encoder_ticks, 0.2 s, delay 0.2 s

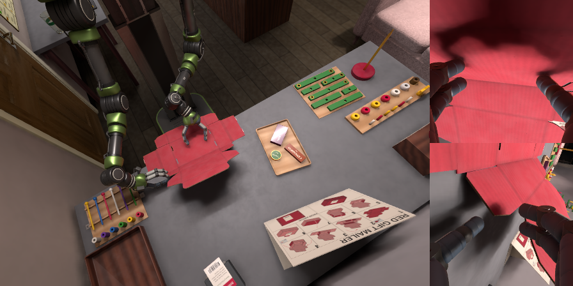R joints 24 24 66 27 -84 -113, 625 -276 837, 21 87 -44, -19 48 86, 39, tips 0 -29 145, 12 27 146, -12 27 146. L joints -47 -1 93 -53 -81 -38, 510 -47 802, 67 -27 -70, 30 95 -8, 80, tips 0 49 146, 12 -48 147, -12 -47 147. Torso joints 620. Base. Camera 1036 -100 1813, -41 11 -91, 49 86 -11
2320,2324,2793,2350,1096,764,39,0,-29,145,12,27,146,-12,27,146,1518,2040,3108,1443,1132,1611,80,0,49,146,12,-48,147,-12,-47,147,620,0,0,2048

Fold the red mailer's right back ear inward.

2292,2219,2986,2336,1030,825,39,0,-29,145,12,28,146,-12,28,146,1523,2039,3104,1454,1140,1612,82,0,52,146,12,-48,147,-12,-48,147,619,0,0,2048
